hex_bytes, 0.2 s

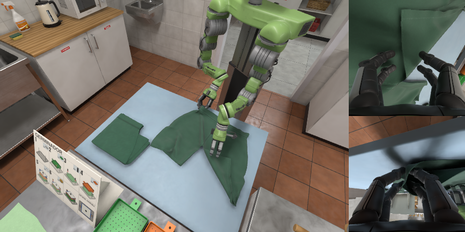R 197 912 827, -47 74 -48, 71 0 -70, 0, tips 18 -8 148, 18 6 148, -18 6 148, -18 -9 148. L 237 902 483, -15 88 -45, -28 -47 -83, 50, tips 18 33 147, 18 -33 147, -18 -33 147, -18 33 147. Base. Camera 1764, 0 77 64, 100 -1 0

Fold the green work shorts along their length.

8037FD7FA800800800FFF8008008008008008008008008008008008007D283A8487B37F97FE9A6800800800800800800800800800800800800800800800
